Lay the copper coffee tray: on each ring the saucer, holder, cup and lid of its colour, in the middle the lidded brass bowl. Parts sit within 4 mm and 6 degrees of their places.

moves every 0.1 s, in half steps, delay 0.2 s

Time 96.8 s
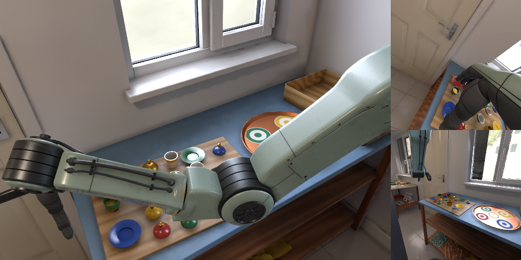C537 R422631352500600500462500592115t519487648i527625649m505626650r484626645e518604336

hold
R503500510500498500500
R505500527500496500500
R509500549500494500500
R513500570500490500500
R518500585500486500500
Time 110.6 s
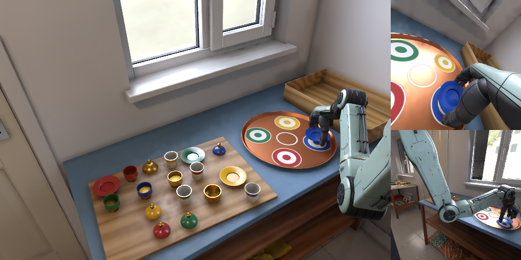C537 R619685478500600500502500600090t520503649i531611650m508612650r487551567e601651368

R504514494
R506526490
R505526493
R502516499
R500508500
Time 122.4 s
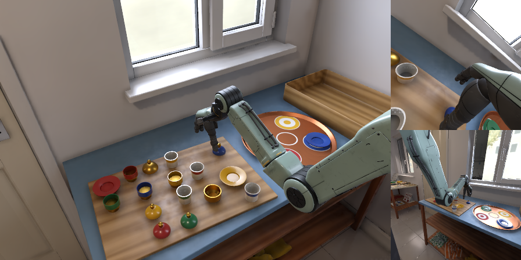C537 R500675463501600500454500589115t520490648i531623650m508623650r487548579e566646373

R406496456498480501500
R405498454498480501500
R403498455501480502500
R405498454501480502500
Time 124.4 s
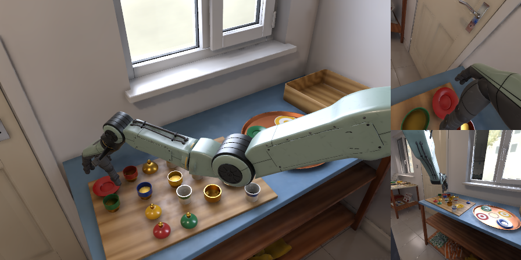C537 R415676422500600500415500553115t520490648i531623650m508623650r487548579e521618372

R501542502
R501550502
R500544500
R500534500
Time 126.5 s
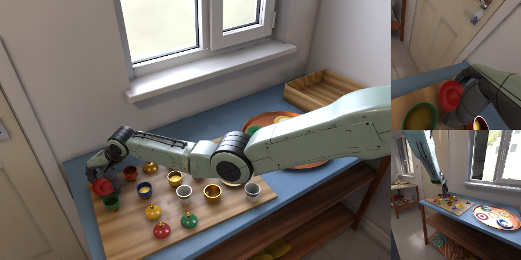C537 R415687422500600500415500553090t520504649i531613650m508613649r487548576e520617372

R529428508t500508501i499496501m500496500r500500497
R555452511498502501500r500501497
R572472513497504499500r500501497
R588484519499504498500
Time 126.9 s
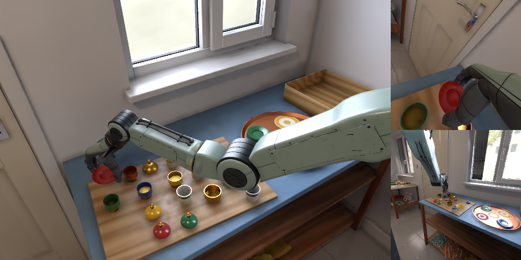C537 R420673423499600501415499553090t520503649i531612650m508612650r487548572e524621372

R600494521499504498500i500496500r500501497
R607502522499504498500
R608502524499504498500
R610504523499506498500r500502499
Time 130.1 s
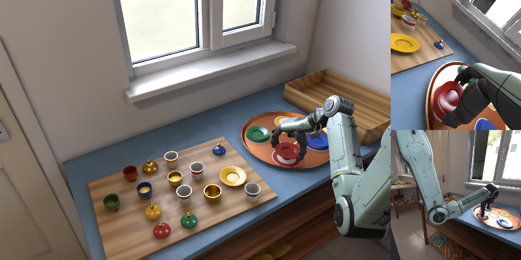C537 R583685456500600500433500574090t519503649i531612650m508612650r487552567e595654356

R500528500
R500526500
R502516499
R502508499
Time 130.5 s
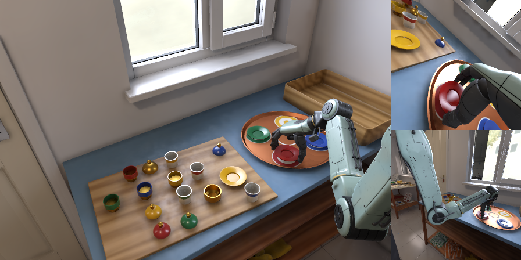C537 R583689456500600499433500574090t519503649i531612650m508612650r487552567e595655355

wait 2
R498500501t501506500i499497500m500497500
Rt500502500i500499500m500499500
R500500500t500499500i500501500m500501500
hold
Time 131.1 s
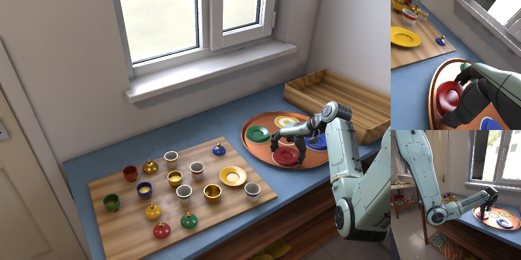C537 R583691456500600500433500574091t520503649i531612650m508612650r487552567e595655354

R500498500i500501500m500501500
R500494500t500499500i500501500m500501500
R500480500t500497500i500503500m500503500
R496468497t500493500i500506500m500506500r500498503
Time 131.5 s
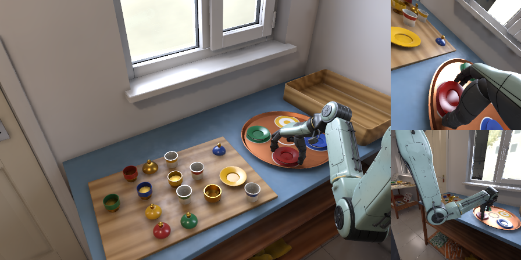C537 R583690456500600500433500574094t519501649i531614650m508614650r487552567e595655355

R479462488500498500500t500490500i500504501m500509500r500497507
R458460479500496500500t500492499i500506500r500497508
R435466468500492500500r500499507
R420474462500490500500t500499500r500500505
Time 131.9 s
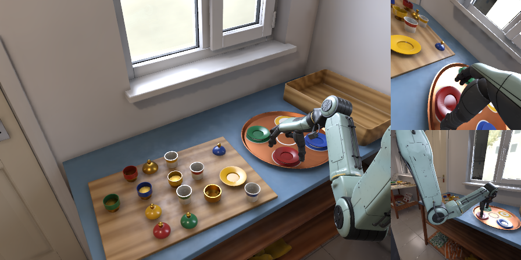C537 R578682453500600500432500573112t519490648i531620650m508622650r487549574e594655354

R416482457500488500500
R416486457498486501500r500500502
R415486460498484501500
R415488460499484503500
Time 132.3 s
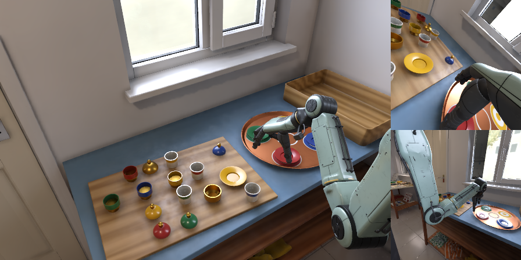C537 R560678444501600500425500566115t519489648i531623650m508623650r487549579e591655350

R414488458499486503500
R414488458501486502500
R419492460501488502500
R428496464499490503500
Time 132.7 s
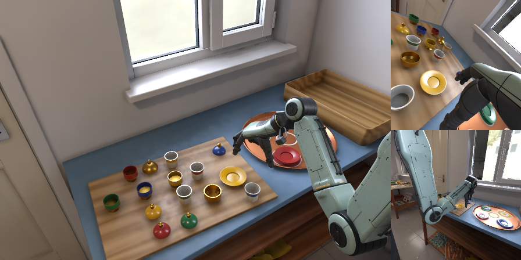C537 R543675436501600500419500559115t519489648i531623650m508623650r487549579e590656348

R444504474498494501500
R462510483498496501500
R482506491
R496502497
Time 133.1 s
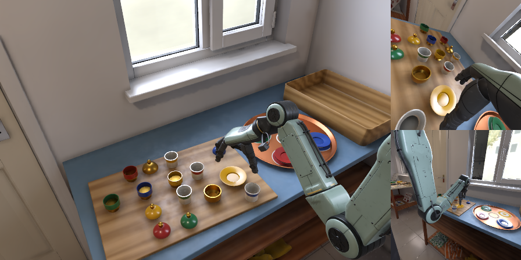C537 R529675429501600500415501553115t519489648i531623650m508623650r487549579e588656347

R500500500501500502500
hold
R500504500
R500522500
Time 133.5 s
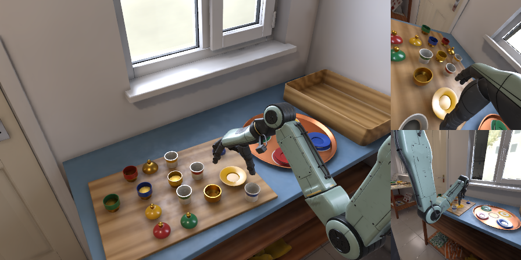C537 R527676428500600500415500553115t519489648i531623650m508623650r487549579e588656346

R500540500
R500548500
R500546500
R500534500
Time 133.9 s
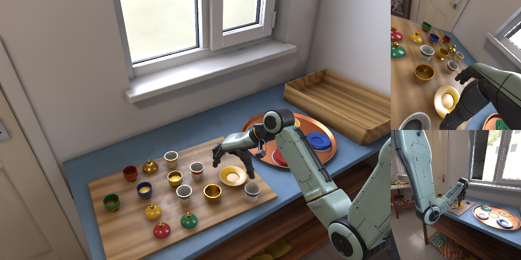C537 R527682428500600500415500553115t519489648i531623650m508623650r487549579e589656345

R500524500
hold
R500502500
hold
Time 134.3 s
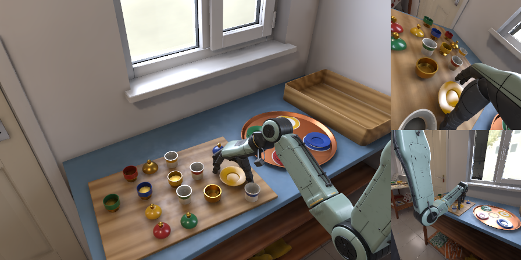C537 R527689428500600500415500553115t519489648i531623650m508623650r487549579e590656342

hold
Rt500505500i500496500m500496500
Rt500509500i500492500m500493500
Rt500511500i500490500m500490500
Rt500510500i500490500m500489500
Rt500506500i500495500m500495500
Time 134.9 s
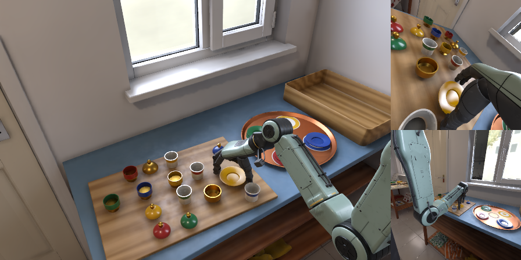C537 R527689429500600500415500553105t520495649i531618650m508619650r487549579e590656342

Rt500502500i499500500m500499500
Rt500507500i500498500m500499500
R500500500t500511501i500496501m500496500r500500497
R502492504i500495501
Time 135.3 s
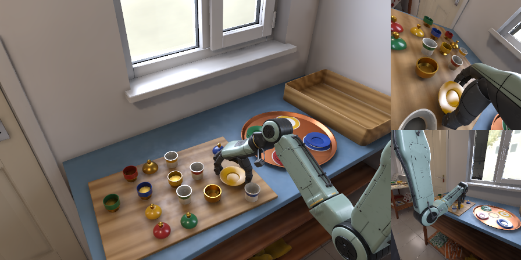C537 R527689429500600500415500553091t520502648i531612650m508612650r487549579e590656342

R507478510t500510501i499494501m500495500r500500496
R522472525r500500497
R539474547500502500500r500500497
R556482566r500500497
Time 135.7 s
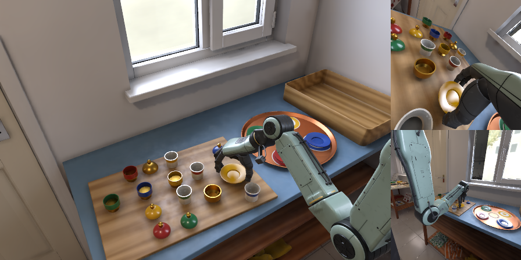C537 R529685431500600500415500553090t519503649i531611650m508612650r487549575e589656344

R564490578499504498500r500501497
R568496582r500501497
R568498582500504500500
R568498582500506500500r500501497
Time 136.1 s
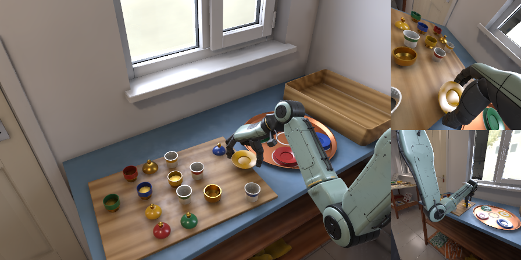C537 R543682448500600500416500555090t519503649i531611650m508612650r487550571e588654356

R570498581
R570500581502504499500
R568500582502506499500r499501499
R568498582502506499500
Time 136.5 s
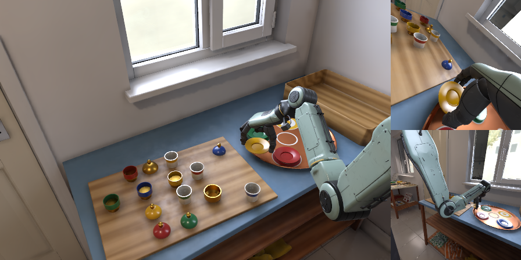C537 R557682464499600499418500557090t519503649i531611650m508612650r487551568e590652367

R568498582502506499500
R568500582
R568498582501504497500
R568498582502506499500
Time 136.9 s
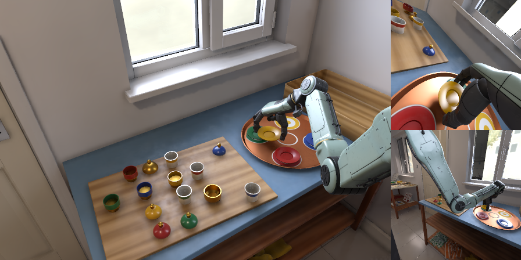C537 R574683484499600499420500560090t519503649i531611650m508612650r486552568e596643387

R568500582
R566500577502504499500
R557502570
R548506561
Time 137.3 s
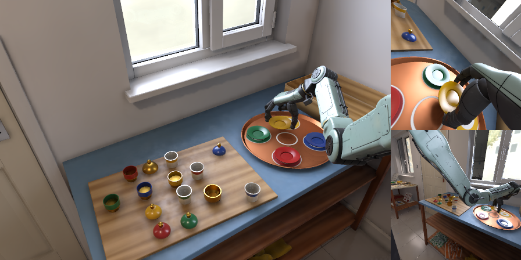C537 R587683501499600499422500562090t519503649i531611650m508612650r486552568e601635399

R538512548502502499500
R527514531
R512508514
hold
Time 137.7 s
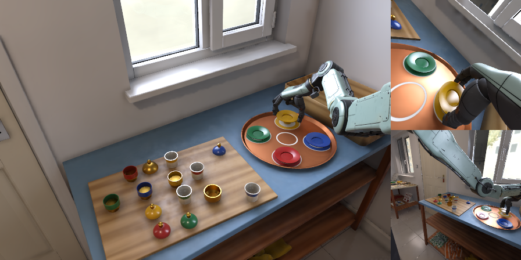C537 R598685513499600499423500564090t519503649i531611650m508612650r486552568e608619415

hold
hold
hold
R500514500
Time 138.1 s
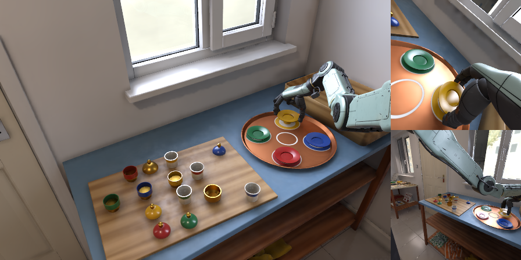C537 R598685514500600500423500564090t519503649i531611650m508612650r486552568e608618415

R500528500
R499526498
R500514500502500499500
R500506500
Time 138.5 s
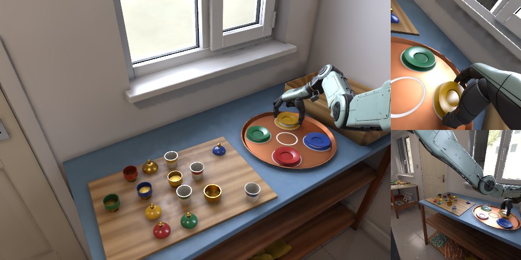C537 R598690514500600500423500564090t519503649i531611650m508612650r486552568e608618415

hold
hold
R500502500t501507500i500496500m500496500
Rt500502500i500499500m500499500
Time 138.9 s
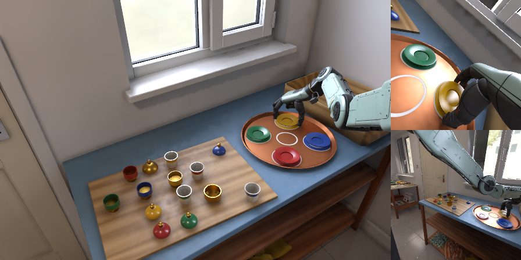C537 R598691514500600500423500564090t519503649i531611650m508612650r486552568e608618415

Rt500499500i500501500m500501500
hold
R500498500i500501500m500501500
R500494500t500499500i500501500m500501500
R498478501t500497500i500503500m500503500
R495464498t500492500i500507500m500506500r500499503
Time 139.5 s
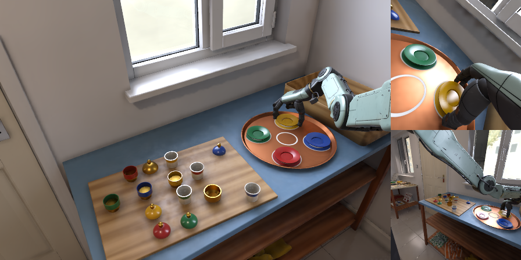C537 R599691514500600500423500564093t519501648i531613650m508613650r486552568e608618415

R479458486t500492500i500507500m500507500r500499506
R461458472m500504500r501499506
R444466461i499500500r501499506
R431478452i500499500r500499505
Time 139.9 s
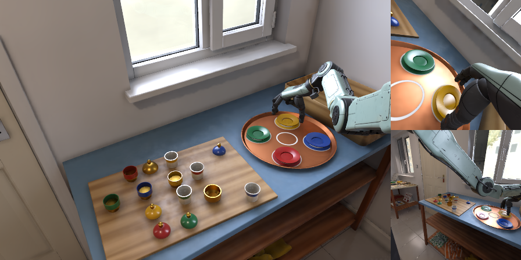C537 R597684513500600501423500564107t519493648i531620650m508619650r486550571e607621413

R418488445r500499505
R414492440r500499503
R411496439498498501500
R411498439
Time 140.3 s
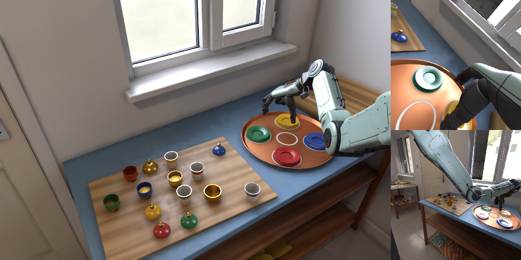C537 R582678503500600501423500564109t519492648i531620650m508620650r486549578e599633402

R410498438498498501500
R411498439
R411498439498498501500
R411496439
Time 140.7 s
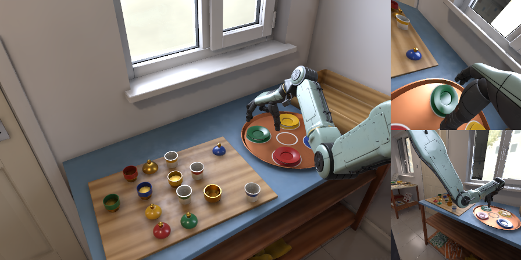C537 R560677487500600501422500563109t519492648i531620650m508620650r487548580e589643387

R411496439
R411498439500498500500
R411498439
R411496439498498501500
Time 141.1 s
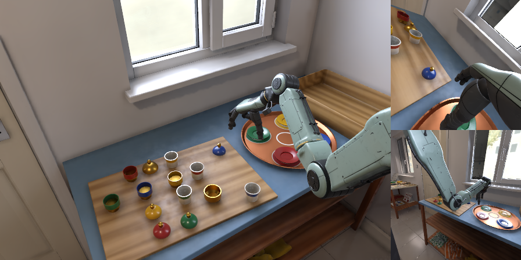C537 R542676475500600500422500563109t519492648i531620650m508620650r487548580e584646380

R411496439
R411496439501498502500
R411496439
R411498439498498501500
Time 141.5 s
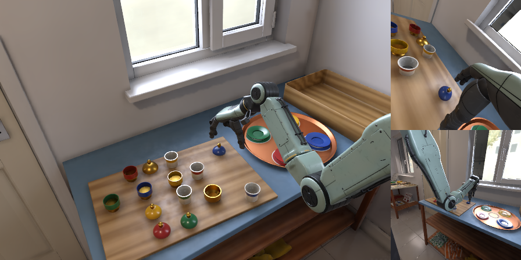C537 R520675460501600500421500562109t519492648i531620650m508620650r487548580e577649370

R411496439498498501500
R412496441
R412496441500498500500
R411496439
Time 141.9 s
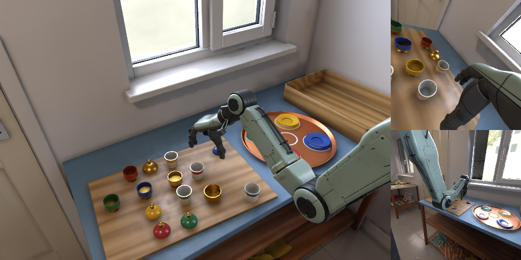C537 R500675446501600500421500561109t519492648i531620650m508620650r487548580e571650366

R411496439499498503500
R411496439499498503500
R413498439
R413498439500498500500
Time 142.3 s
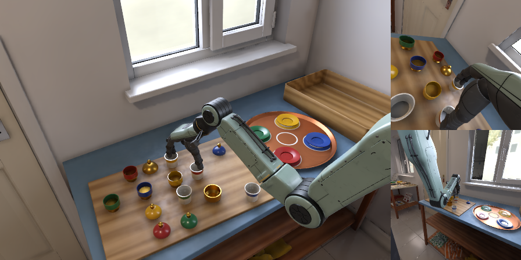C537 R480674433500600500420500560109t519492648i531620650m508620650r487548580e564649363

R414498440
R418500443
R429504453499498503500
R449512465
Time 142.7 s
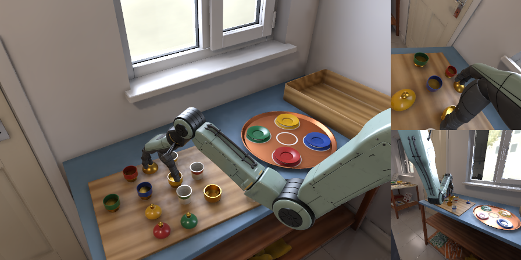C537 R463674421501600500419501559109t519492648i531620650m508620650r487548580e556646362

R469514478
R487506491
hold
hold
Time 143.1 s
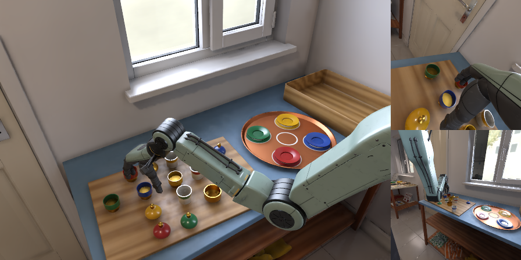C537 R451676412501600500419501559109t519492648i531620650m508620650r487548580e550644360

hold
R500506500t500504500i500497500m500497500
R500514500t500508500i500494500m500493500
R502522499t500510500i500491500m500490500
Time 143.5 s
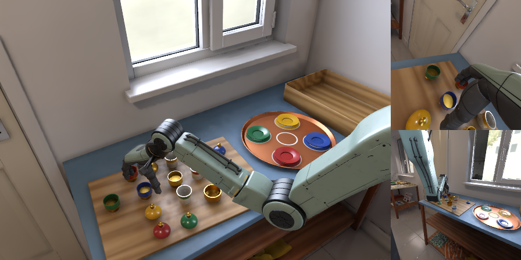C537 R450676412500600500419500558109t519492648i531620650m508620650r487548580e550644360

R502526499t500510500i500490500m500489500
R500528500t500510500i500490500m500489500
R500528500t500511500i500490500m500490500
R500522500t500505500i500496500m500495500
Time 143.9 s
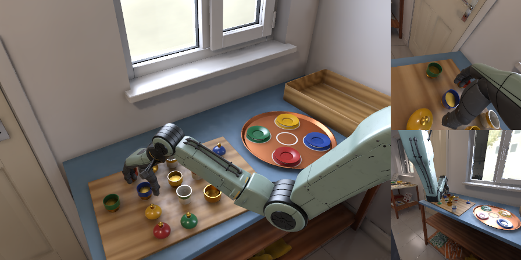C537 R450680412500600500419500558088t519503649i531610650m508610650r487548580e551645359

R502516499t500504500i500496500m500495500
Rt500504500i500496500m500496500
R501502502t500501500i500499500m500499500
Rt500506500i500497500m500497500r500500498
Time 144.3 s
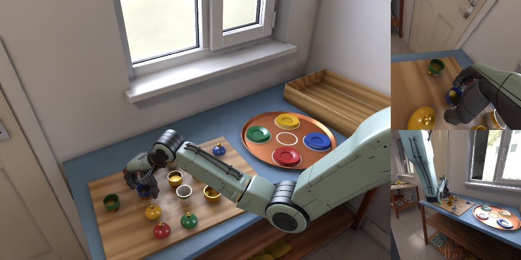C537 R450685412500600500419500558070t519512649i531601650m508600650r487548580e552645359

R500500500t500501500i500498500m500499500r500500501
Rt500503500m500498500r500500499
Ri500498500m500498500r500500501
Rt500505500i500495500m500494500
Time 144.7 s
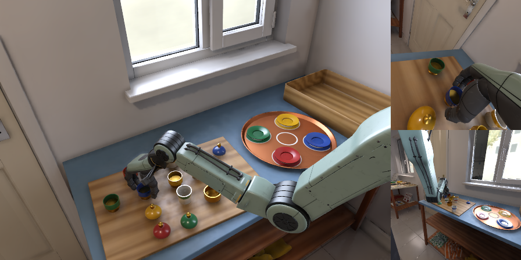C537 R451686412500600500419500558062t519516649i531597650m508597650r487548579e552646359

Rt500508500i500492500m500492500
Rt500510500i500490500m500490500
Rt500509500i500494500m500495500
Rt500499500i500499500m500499500
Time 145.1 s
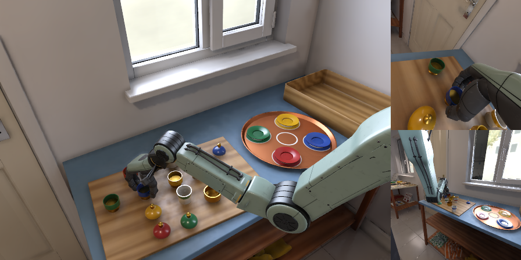C537 R451686412500600500419500558047t520523649i531589650m508589650r487548580e552646359

Rt500503499i499498499m500498499r500500499
Rt501507499i499496499m500496499r500500496
Rm500497499
R500496500t500509499m500496499r500500496
R500482500i500496500r500500497
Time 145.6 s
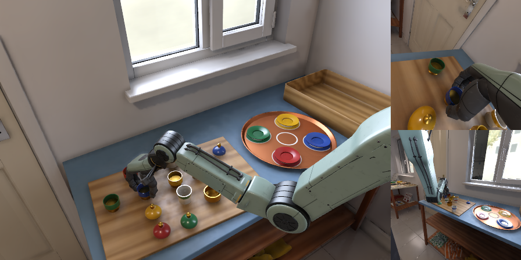C537 R451686412500600500419500558046t520523649i531588650m508588650r487549577e552646359

R501464502r500500497
R511444504r500501497
R527432509500502500500
R556446523500508500500r500501497
